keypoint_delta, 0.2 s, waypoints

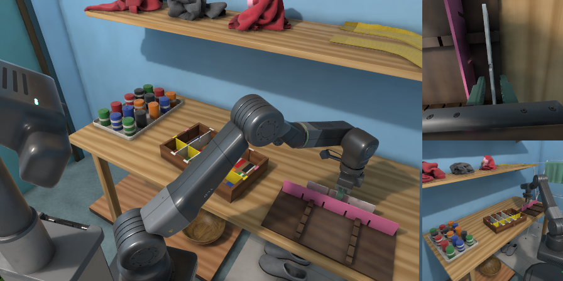R 446 721 654, 0 100 0, 52 0 85, 26. Base. Camera 768, 0 60 80, 100 -1 0

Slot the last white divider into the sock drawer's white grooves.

R500499500514500522487500478 B500500500
